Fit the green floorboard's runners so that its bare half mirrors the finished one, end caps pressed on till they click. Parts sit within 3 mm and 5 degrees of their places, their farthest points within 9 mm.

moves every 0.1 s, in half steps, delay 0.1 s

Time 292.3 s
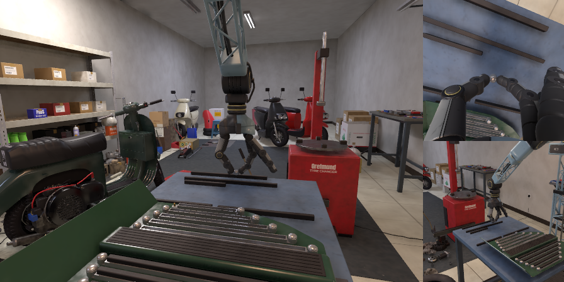C511 R516562444499600500600501498013t500480676i530614666m500517678r470612667e505414361

R413500424e499488438
R413500424e501488439
R413500424e502492440
R413500424e505500439
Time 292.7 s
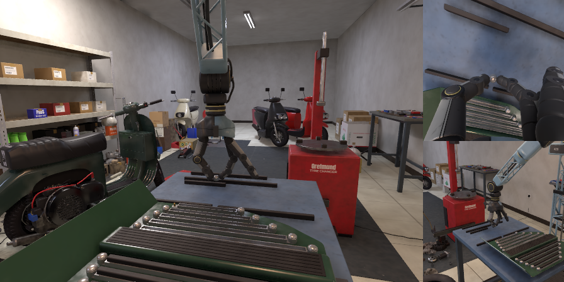C511 R499562429500600500600500498013t500480676i530613667m500517678r470611668e505411348

R415500425e506500446
R419500430e506502455
R431500438e505506460
R442498451
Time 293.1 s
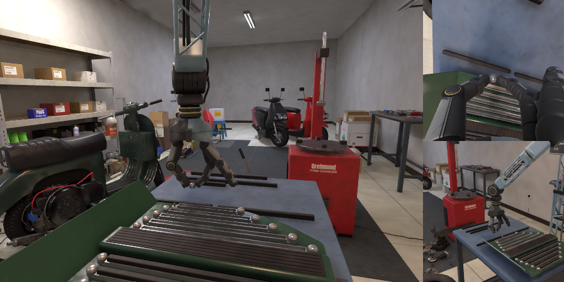C511 R482562414500600500600500498013t500480676i530613667m500517678r470611668e506411337

R460498465
R474498477
R488500489
hold
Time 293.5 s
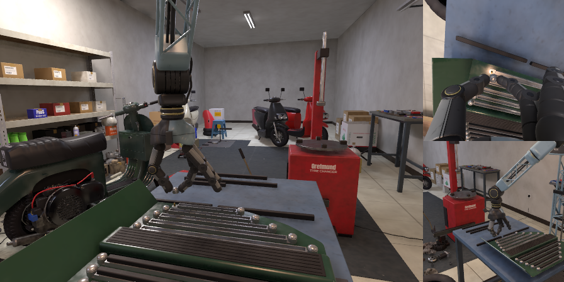C511 R473562407500600500600500498013t500480676i530613667m500517678r470611668e507411332

hold
hold
R502514501
R500528500
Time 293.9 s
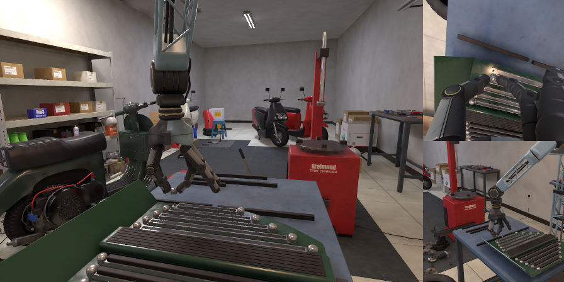C511 R472562406500600500600500498013t500480676i530613667m500517678r470611668e507411332

R500536500
R500530500e503528504
R502522501
R500514500
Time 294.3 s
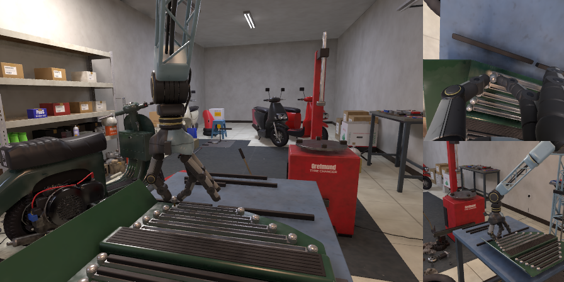C511 R473568406500600500600500498013t500480676i530613667m500517678r470611668e507416333

R500508500
hold
hold
Ri500503498m500497499
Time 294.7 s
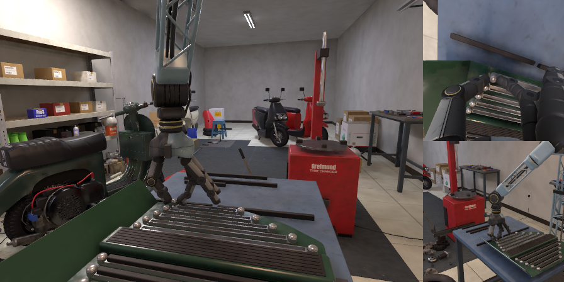C511 R472570406500600500600500498013t500480676i530613667m500516678r470611668e507418333

Rt500501500i500501499m500499500
Rt500499500i500501500m500501500
Ri500499501
Rt500499500m500501500
Rt500499500m500501500
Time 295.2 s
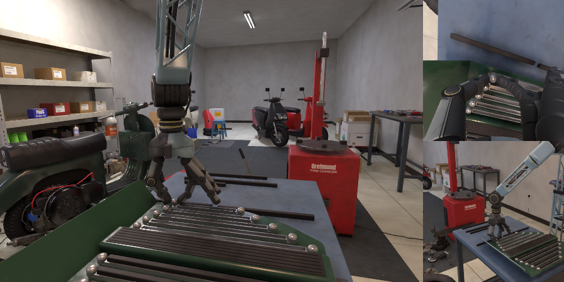C511 R472570406500600500600500498015t500479676i530614666m500517678r470611668e507418333

Rt500498500m500502500
Rm500503500
Rt500499500m500502500
hold
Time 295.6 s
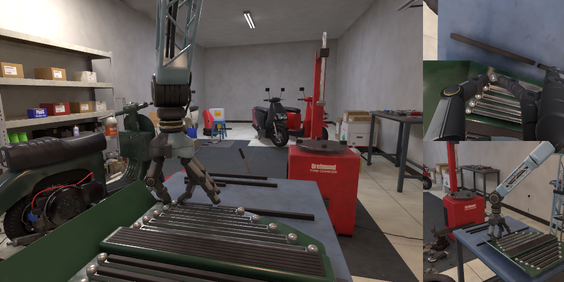C511 R473570406500600500600500498018t500477676i530612667m500519678r470611668e507418333

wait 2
R500498500
R500488500
R502478501i500504497m500501500r500504497
R511476501i500508494r500508494
R521484500i500508493r500510492
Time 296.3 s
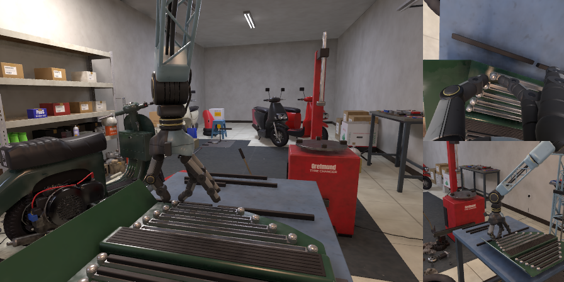C511 R473568406500600500600500498019t500477676i530613667m500520678r470612667e507416333

R525494500i500506495r500509493
R527502501i500505496r500507495e501500494
R520516501
R509526500i500505496
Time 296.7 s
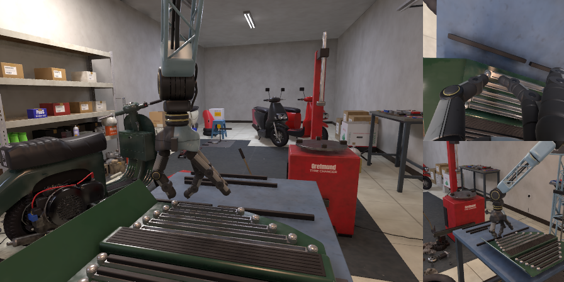C511 R477566406500600500600500498020t500477676i530618663m500520678r470623659e507413332

R500528500i500504496r500501499
R503528499t500499500
R504528500t500497501
Rt500496502i500504496
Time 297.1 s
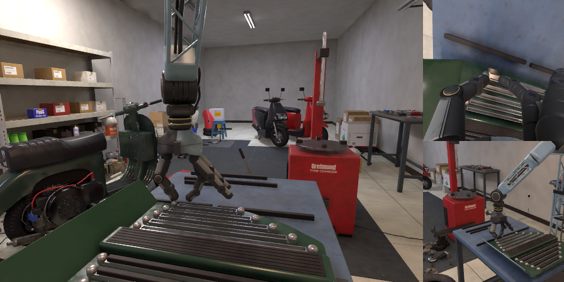C511 R477568406498600500600502499017t500480674i530622660m500520678r470623658e507415333

R507526499t500495503r500502498
Rt500494504
Rt500493505
R505518498498500495500
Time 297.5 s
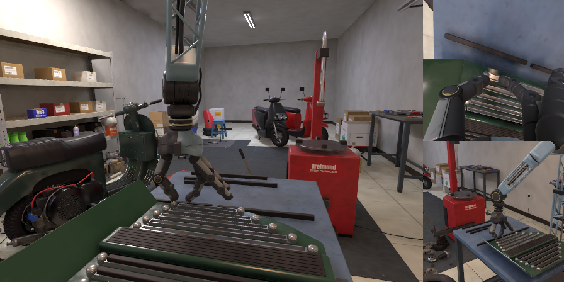C511 R477568406497600500600503499017t500480673i530621660m500520678r470623659e507414333

R503506499499500497500t500492505
R500496500t500492505e502500492
R497484501
R496474500500500496500t500494503
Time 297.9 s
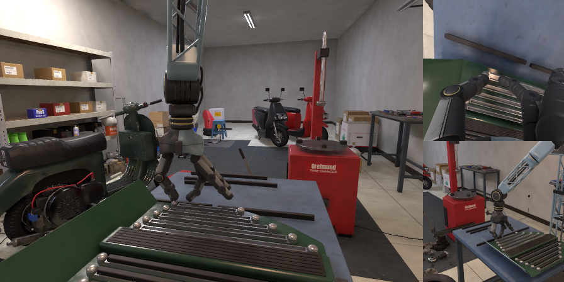C511 R478568406497600500600503499020t500477676i530621660m500520678r470623659e507413333

R498466499500500496500t500502499
R500474500500500496500t500504497
hold
hold
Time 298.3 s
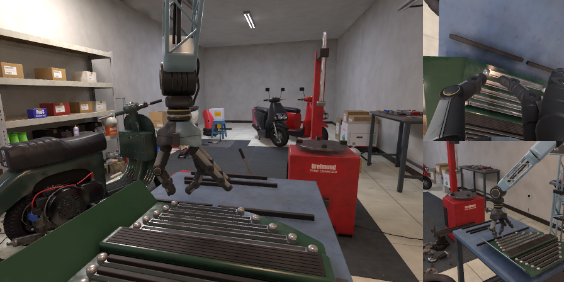C511 R477562406499600500600501499023t500474678i530621660m500520678r470623659e507410332

Rt500501499
hold
Rt500511500i500501499m500498500r500499500
Ri500493506r500491507
Ri500491507r500488509
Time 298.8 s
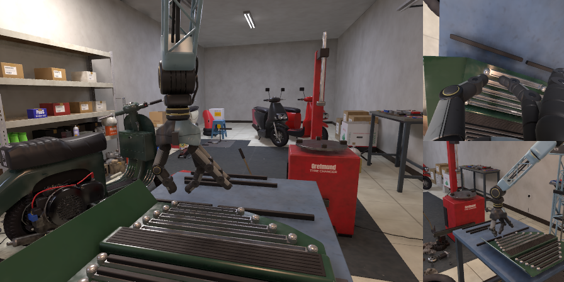C511 R477562406500600500600500499019t500478676i530621660m500520678r470622659e507410332

Ri500489508r500492506
Ri500484510r500484510
Ri500484510r500484509
Ri500484509r500484509
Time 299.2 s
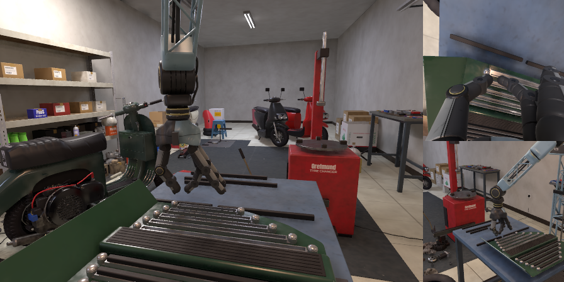C511 R477562406500600500600500499008t500487676i530605672m500519678r470605672e507410332

Ri500483508r500483508
Ri500483507r500483507
Ri500482506r500482506
Ri500482505r500482506
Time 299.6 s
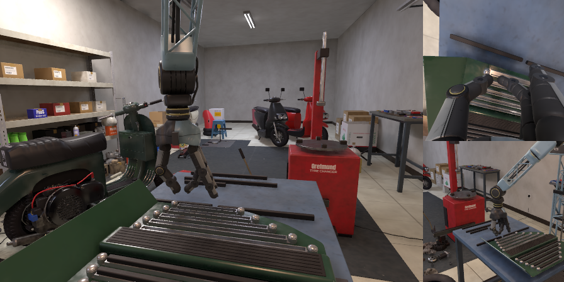C511 R477562406500600500600500499008t500487676i530583683m500519678r470584683e507410332

Ri500483504r500482505
Ri500492502r500482504
Rr500484503
R502500505500498500500i500503500r500491501
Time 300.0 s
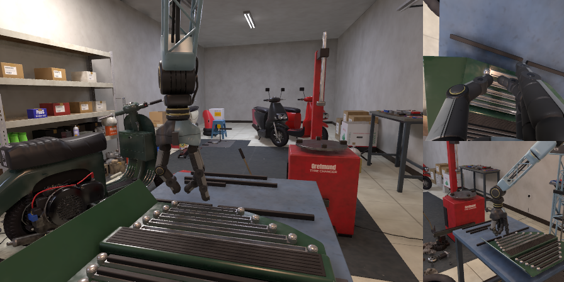C511 R477562406500600500600500499008t500487676i530557690m500519678r470564689e507410332

R504500514499492502500i500499500r500493501
R508500532500484504500i500497500r500495500e496500525
R513500548499474506500i500494501r500494500e495504536
R515502565499464506500i500493500r500496500e494504549
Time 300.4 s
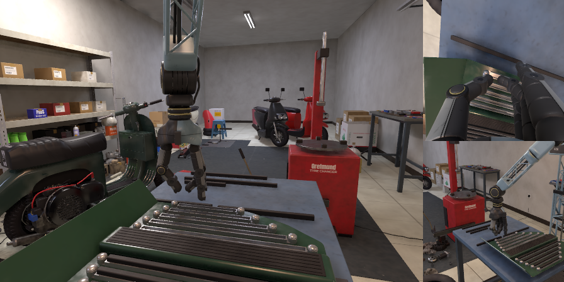C511 R478562409499600500600501504008t500487676i530557690m500519678r470552691e506410334

R518502577498458508500r500495500e493508569
R520502585497454510500i500497500r500494500e495508574
R524502587497452510500i500494500e496512584
R522502586497452510500i500493500r500496499e500516581
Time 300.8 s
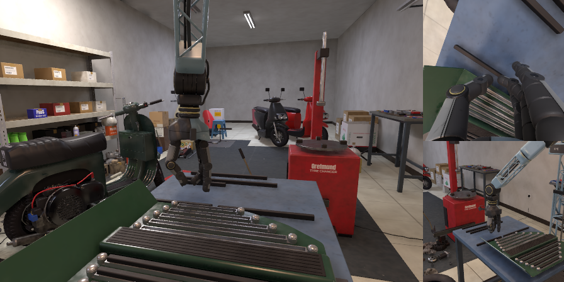C511 R481562423494600498595507531008t500487676i530550690m500519678r470546691e505411346

R521500588495452509500i500494500r500496499e503518588
R521502588495452509500i500495499r500496499e507522590
R521500588494452508500i500495499r500494499e510522596
R519500587494452508500i500495499r500494499e515524596
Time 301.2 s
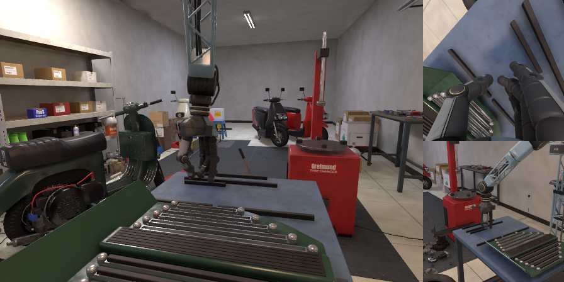C511 R485563441490599492579513560008t500487676i530544690m500519678r470540690e506415363

R521502588492452507500i500494499r500494499e521530597
R520506585492454507500i500494499r500495499e526532600
R518512585493456505500i500494499r500495498e532538598
R517520575493460505500i500494499r500495498e534542589
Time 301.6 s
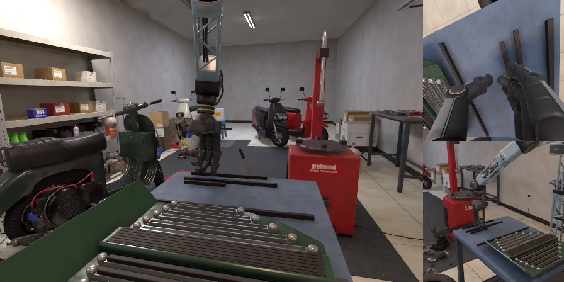C511 R489563458489598483554520582007t500488676i530536689m500519678r470533689e510421383

R514524564495466504500i500495498r500495498
R511526547496474503500t500502499i500495498r500495498
R508522532496482503500t500503497i500496498r500494498
R505514516499490502500t500504497i500495498r500495498
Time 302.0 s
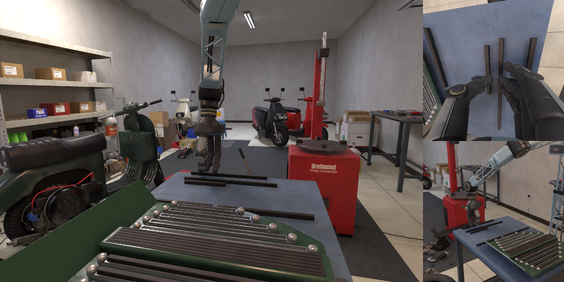C511 R492568471492597476532525591007t500488675i530529687m500519678r470527686e516429399

R502506508i500494498r500495498
Ri500494498r500495497
Ri500495498r500495497
Rt500498501i500496497r500495497
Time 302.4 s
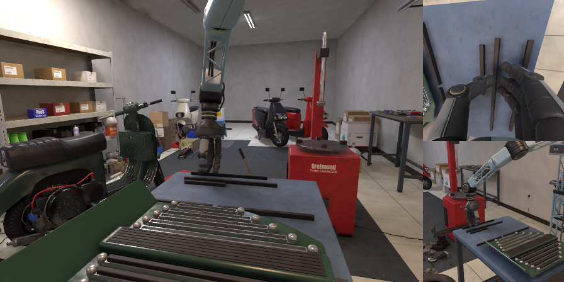C511 R493570473492597475528526593004t500491673i530523685m500519678r470521683e518431402

Rt500496503i500499498r500495497
Ri500496497r500495497
Ri500495497
Ri500494497
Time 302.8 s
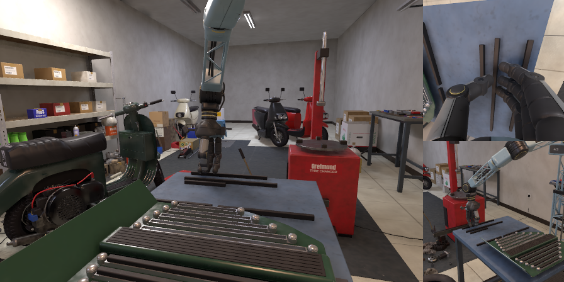C511 R493570473492597475528526593007t500488675i530519682m500519678r470515680e518431402

Ri500495497
hold
hold
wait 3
R500510500
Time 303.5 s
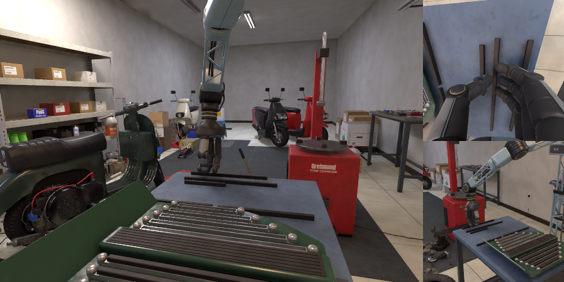C511 R493570473492597475528526593008t500487676i530513678m500519678r470513679e518431402

R502520501
R502528501
R500526500
R500524500e510524507
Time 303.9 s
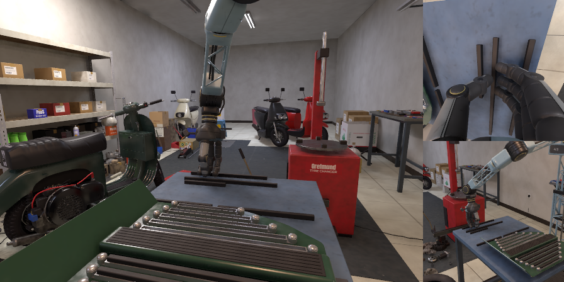C511 R493574473493597475528526593008t500487676i530513678m500519678r470513679e519434403

R502520501e508522502
hold
hold
hold
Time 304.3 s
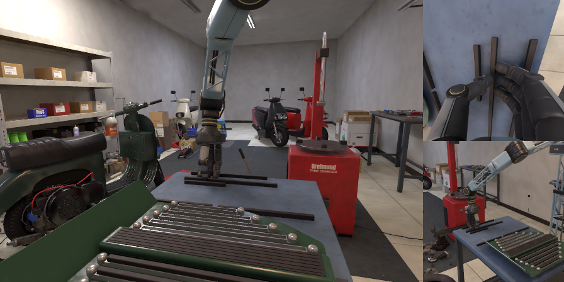C511 R493576473492597475528526592008t500487676i530513678m500519678r470513679e521437404

Ri500490495r500491496
Rt500515491i500488495r500488495
Rt500520488i500488495r500489495
Ri500488494r500488494
Ri500488494r500488494
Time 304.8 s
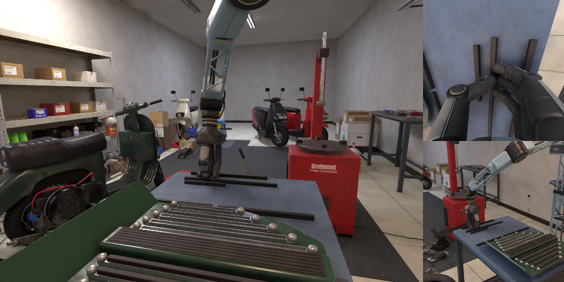C511 R493576473492597475528526592003t500492673i530506675m500519678r470507676e521437404

Rr500488494
hold
Rr500489495
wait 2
R500494500
R500480500
R498460495
R499444486
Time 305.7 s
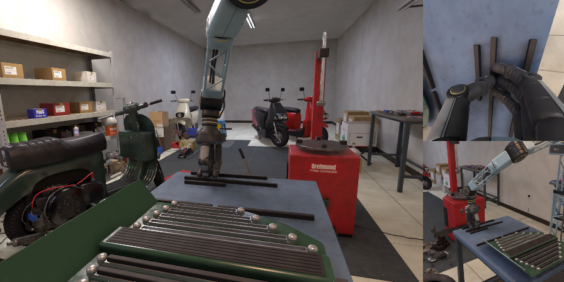C511 R493575473492597475528526593003t500492673i530506675m500519678r470506675e520436403

R496442469e470452459
R493452449e467456442
R491472423e467464430
R488486403e468468420
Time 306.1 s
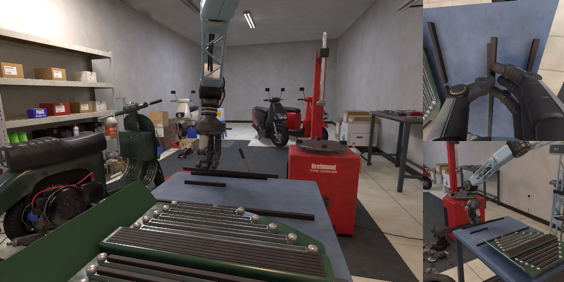C511 R492565468492597476528526593003t500492673i530506675m500519678r470506675e514426395

R486496390498498499500e472472417
R487498389e475476414
R486500386e479476412
R488500387e483476409
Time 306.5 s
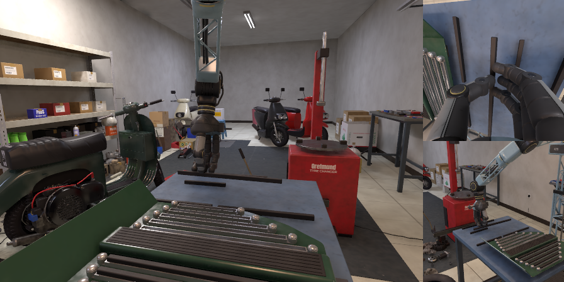C511 R490563447492597475527526593003t500492673i530506675m500519678r470506675e509420379

R486500386e486476416
R487498389e490478413
R487498389e493478415
R486498386e497478412
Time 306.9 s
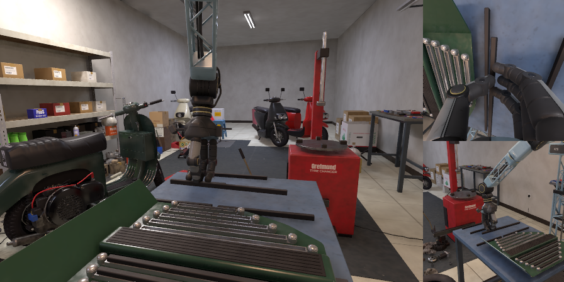C511 R487563425492597475527526593003t500492673i530506675m500519678r470506675e506415361

R484498385498498499500e500476414
R488502387e503480418
R487500391e506478421
R487500396e507480427
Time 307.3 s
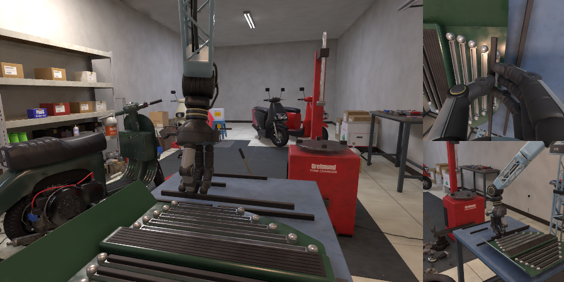C511 R484563402492597475526526593003t500492673i530506675m500519678r470506675e505410344

R489502410e509486437
R491508427
R494510452
R496510469
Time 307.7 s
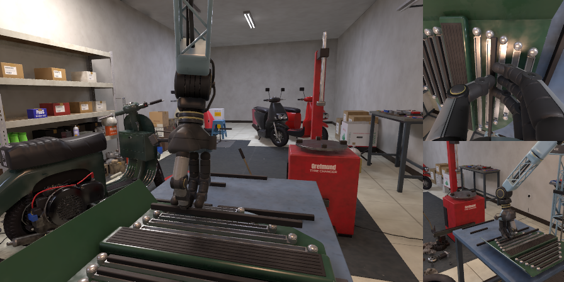C511 R482564384492597475526526593003t500492673i530506675m500519678r470506675e507407330

R499506486
hold
hold
hold
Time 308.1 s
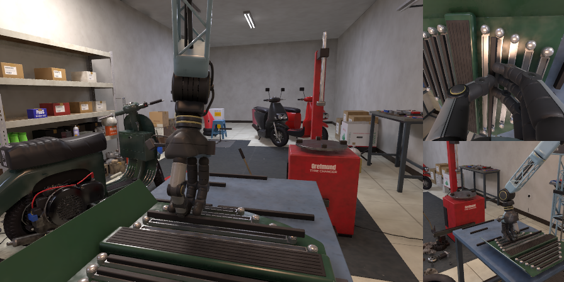C511 R482565379492596475526526593003t500492673i530506675m500519678r470506675e507407328

R497500489499500497500t500513493
R493502476
R488502467499500497500e505502478
R489504469499500497500e506506476
R494508481
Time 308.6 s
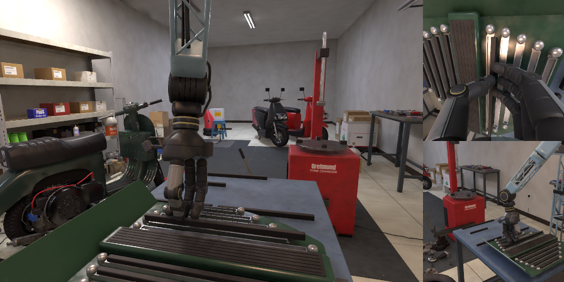C511 R480566376494596474527526593003t500492673i530506675m500519678r470506675e508407326

R498512492
R500512500
R500512500
R502510501501500503500
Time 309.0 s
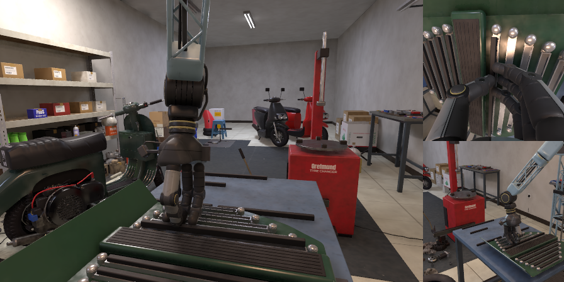C511 R479568373494596474527526593003t500492673i530506675m500519678r470506675e508409325

R503508499
hold
hold
Rt500501500i500508503r500508503
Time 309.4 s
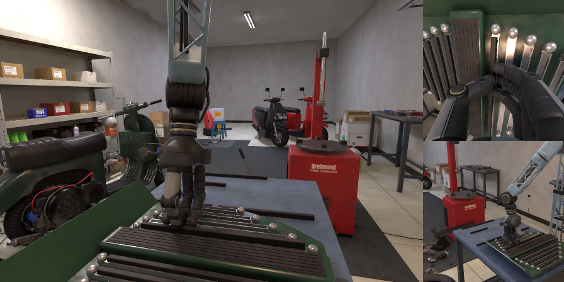C511 R479569373493596474526526593003t500492673i530505675m500519678r470505675e508410325

Rt500501500
Rt500499500
Rt500499500i500507503r500508503
Ri500502501r500503502
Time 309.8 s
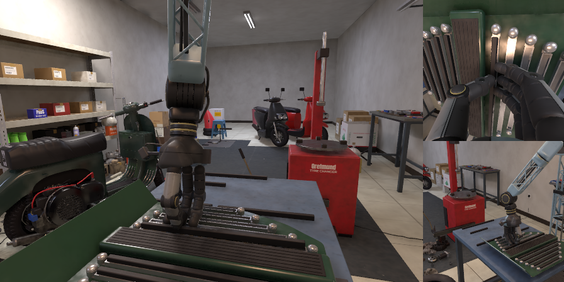C511 R479569373493596474526526593003t500492673i530512677m500519678r470512677e508410325

Ri500499500r500500501
Rr500497499
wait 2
R502494501
R501484503
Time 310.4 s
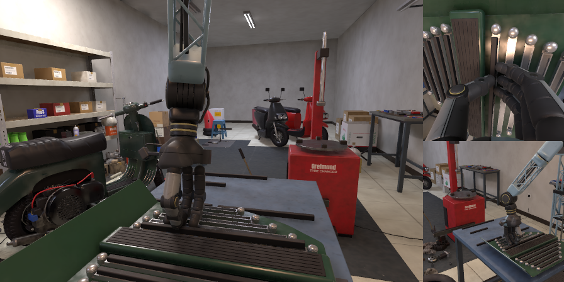C511 R479569373493596474527526593003t500492672i530512678m500519678r470512678e508410325

R501474514
R505472532e496484512
R509478564e492492536
R516488590e489508560
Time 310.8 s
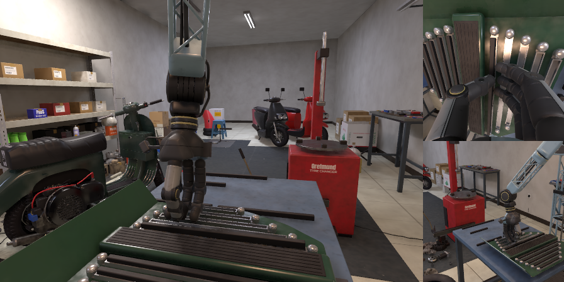C511 R480565376493597475527526593004t500492672i530512678m500519678r470512678e508407326

R518494611e488516573
R519500617e490522583
R519498619e492522588
R519500617e495522590
